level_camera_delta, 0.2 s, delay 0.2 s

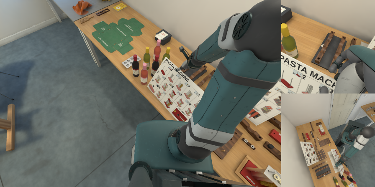R 247 639 487, -46 88 11, 77 33 55, 22, tips 17 21 106, 17 72 107, 6 44 74. Base. Head 4 64. Camera 929, 0 90 44, 100 0 0

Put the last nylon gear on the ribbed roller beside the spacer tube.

R524500501493531513499t500500500i500500500m500500500 B500500500
